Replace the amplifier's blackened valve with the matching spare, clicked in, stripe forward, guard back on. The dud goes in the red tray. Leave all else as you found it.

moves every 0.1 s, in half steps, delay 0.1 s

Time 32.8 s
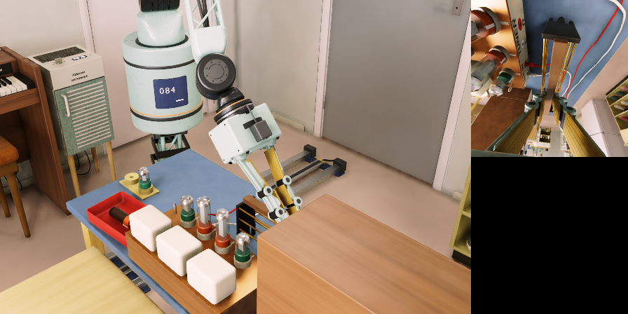C531 R525665462545574450574500567019e466516581

R498464501
R496432501
R494406500
R488388502
R481382501
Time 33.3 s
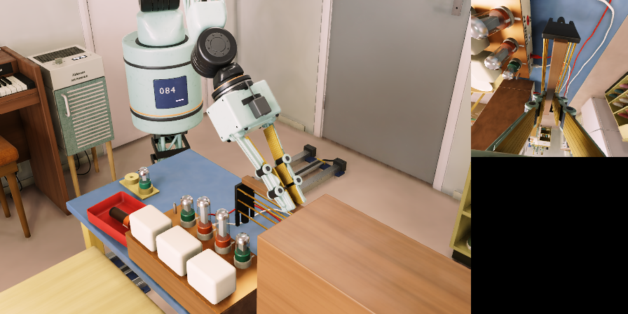C531 R524649462545574450574500567019e464508587

R474384499
R466386500
R457390499
R448394498
R437402497
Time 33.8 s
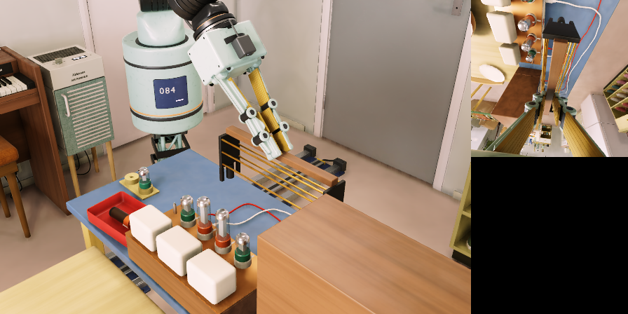C531 R515618462545574450574500567019e457491599

R427412497499502498500
R416440499
R415472499
R422518497
R434554499
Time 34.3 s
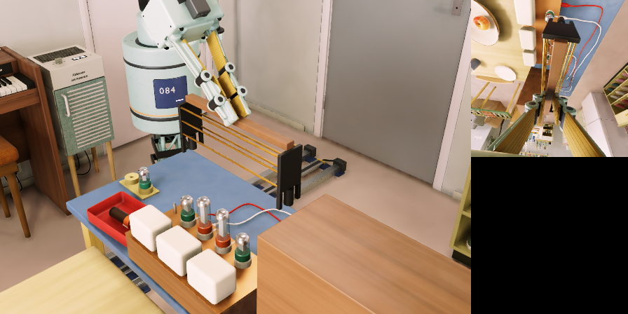C531 R495602462545573450574500567019e445482607

R450588497
R468604501
R483606500
R491596503
R497572503
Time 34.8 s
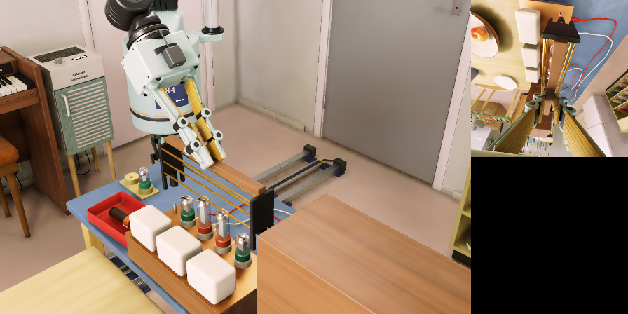C531 R484627462546573449574500567019e439490597

R499550503
R501524502
R501510502
R500504500
hold
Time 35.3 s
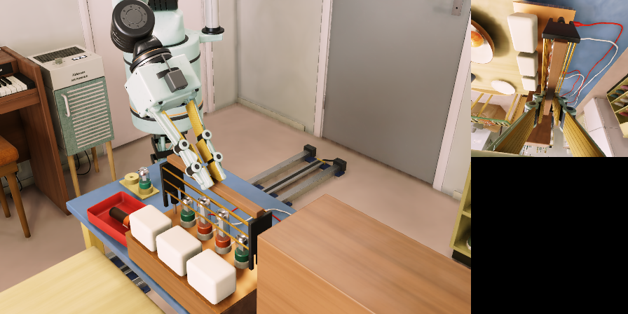C531 R484637462545574449575500567019e439496592

hold
hold
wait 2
R501506502
R501514502
R500518500
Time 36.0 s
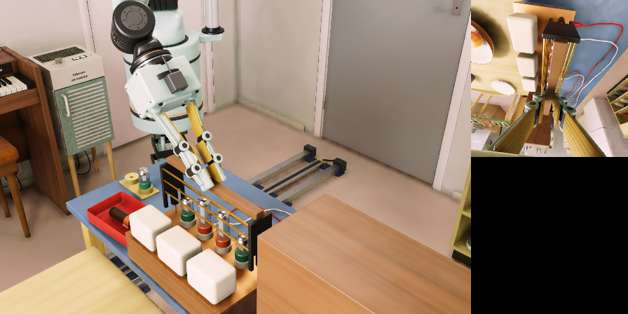C531 R484638462545574450575500567019e439496592

R498518501
R498520501
R500522500
R500518500
R501514502
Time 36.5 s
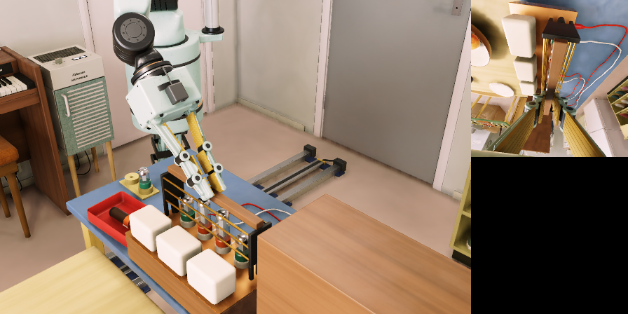C531 R484644462545574450575500567019e440499589

hold
hold
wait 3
R500502500500500500531
R500500500
hold
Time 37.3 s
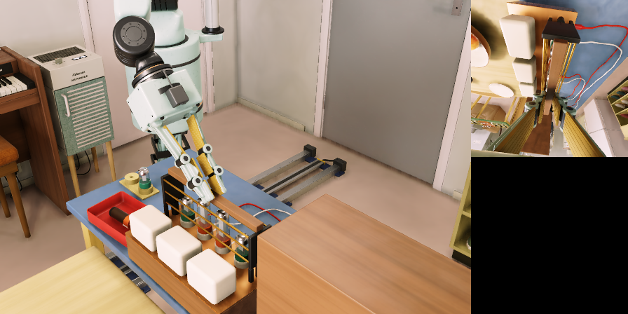C531 R484645462545573449575500567019e440500588

R500496500
R500484500
R498468501
R489442510
R480422522
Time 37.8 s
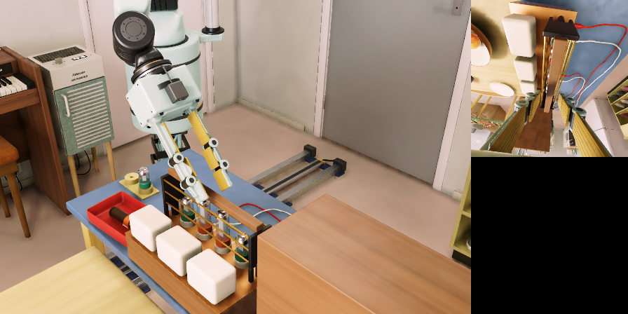C531 R484642462545573449575500567050e439498590

R470414534
R467426538
R472452529
R485472516
R495492504
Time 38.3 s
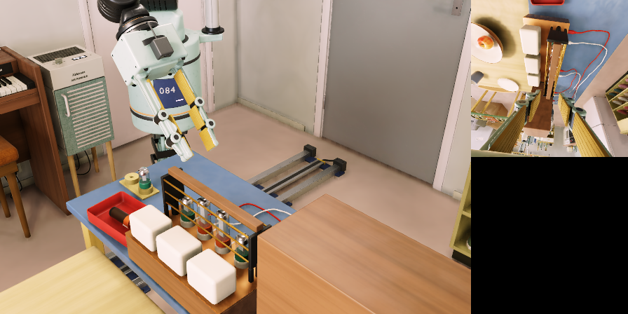C531 R477622470545573449575501566050e435484603

R499500503
hold
hold
hold
hold
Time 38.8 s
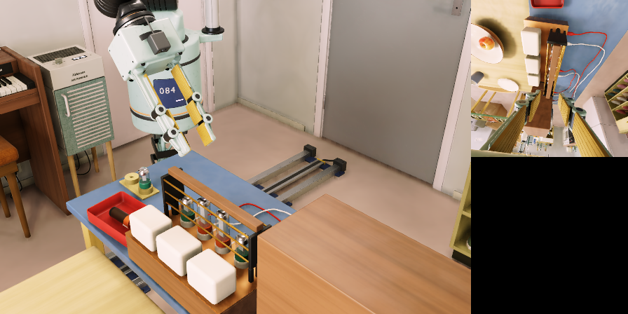C531 R476621471545573449575500567050e435483604

hold
hold
hold
hold
hold
